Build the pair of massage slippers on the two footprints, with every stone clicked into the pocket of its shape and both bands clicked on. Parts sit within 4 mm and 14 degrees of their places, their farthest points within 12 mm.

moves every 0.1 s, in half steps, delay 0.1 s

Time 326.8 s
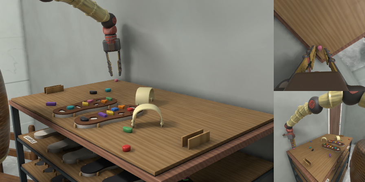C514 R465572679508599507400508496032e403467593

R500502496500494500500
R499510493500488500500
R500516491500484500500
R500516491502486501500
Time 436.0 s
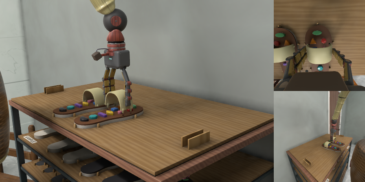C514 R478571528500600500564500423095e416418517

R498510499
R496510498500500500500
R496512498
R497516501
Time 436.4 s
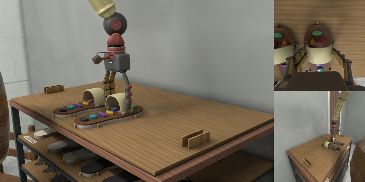C514 R478574528500600500564500424095e418420517

R497516501
R497500501
R498490499
R498486499
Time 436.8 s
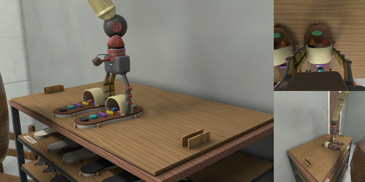C514 R478576528500600500564500424096e419422518

hold
R496488500
hold
hold
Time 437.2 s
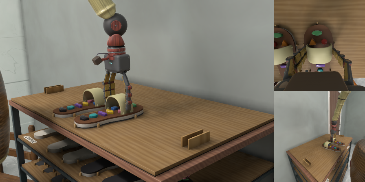C514 R478574528500600500564500424096e418420517

hold
R498504499500500500510
R498510499
R496508500
hold
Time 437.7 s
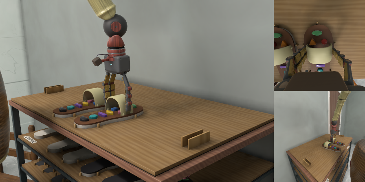C514 R478576528500600500564500424096e419421517

hold
hold
hold
hold
R498474499
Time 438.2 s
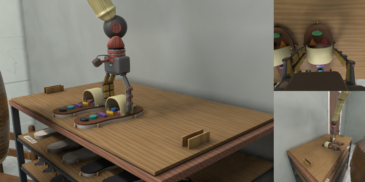C514 R478576528500600500564500424106e419422518

R498450499
R498420499
R494406499
R497402501
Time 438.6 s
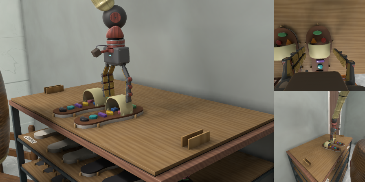C514 R478566528500600500564500424106e415416517

R497416501
R497440501
R500458500
R498480499
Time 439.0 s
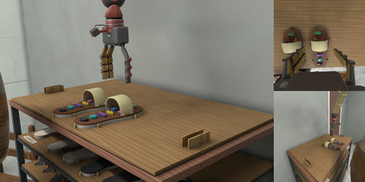C514 R478550528501600500564500424106e407407516

R498490499
hold
hold
hold
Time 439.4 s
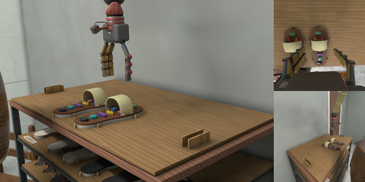C514 R478549528500600500564500424106e406405515

hold
hold
hold
hold
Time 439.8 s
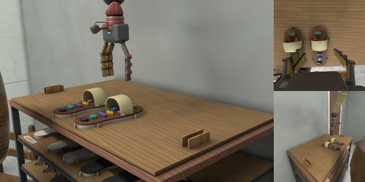C514 R478549528500600500564500424106e406405515

done
